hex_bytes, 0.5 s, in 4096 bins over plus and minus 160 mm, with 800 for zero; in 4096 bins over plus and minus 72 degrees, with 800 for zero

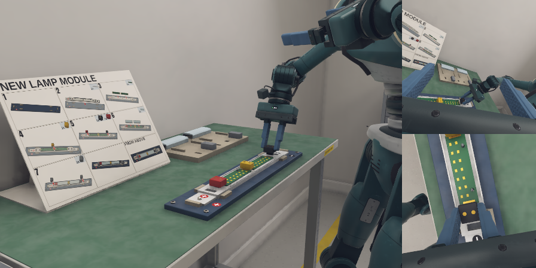R 203 292 1116, -20 93 -30, -84 -1 54, 29. L 205 -28 763, -50 7 87, 79 -38 48, 110. Base. Camera 1197, 0 23 97, 100 0 0

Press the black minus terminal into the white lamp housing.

7C97FF8A5800800800FF2800800800800800800000800800800
